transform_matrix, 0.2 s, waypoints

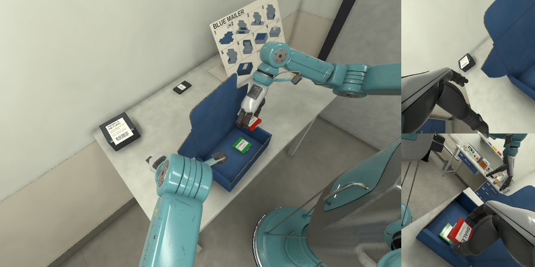R 450 -2 134, 0 1 -100, -10 100 1, 50, tips 16 10 125, 21 75 125, 4 75 125. L 438 328 202, 0 1 -100, -100 -10 0, 96, tips 15 12 123, 21 -105 125, 4 -106 126. Base. Camera 215 364 675, 48 -32 -82, -66 -75 -10
right matrix: -0.995 -0.099 -0.002 0.450 -0.099 0.995 0.007 -0.002 0.001 0.007 -1.000 0.134; gripper: 0.050; thumb: 0.016 0.010 0.125; index: 0.021 0.075 0.125; middle: 0.004 0.075 0.125
left matrix: 0.099 -0.995 0.001 0.438 -0.995 -0.099 0.010 0.328 -0.010 -0.002 -1.000 0.202; gripper: 0.096; thumb: 0.015 0.012 0.123; index: 0.021 -0.105 0.125; middle: 0.004 -0.106 0.126
base: 0.000 0.000 0.000

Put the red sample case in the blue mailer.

right matrix: -0.995 -0.098 0.001 0.444 -0.098 0.995 0.011 0.028 -0.002 0.011 -1.000 0.113; gripper: 0.035; thumb: 0.017 0.032 0.122; index: 0.020 0.061 0.122; middle: 0.004 0.067 0.123
left matrix: 0.099 -0.995 0.001 0.438 -0.995 -0.099 0.009 0.328 -0.009 -0.002 -1.000 0.202; middle: 0.003 -0.106 0.126
